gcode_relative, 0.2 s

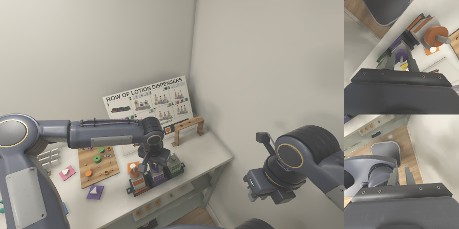R 169 -270 240, 0 0 -100, 0 -100 0, 20. L 379 -6 97, 0 1 -100, 54 84 0, 32. Base. Camera 52 -15 698, 71 -12 -69, -17 -98 0

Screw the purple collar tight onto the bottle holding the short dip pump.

T2 G91 G1 X0.8 Y-0.6 Z-0.2 A0.1 B0.0 C-16.4 S46.6
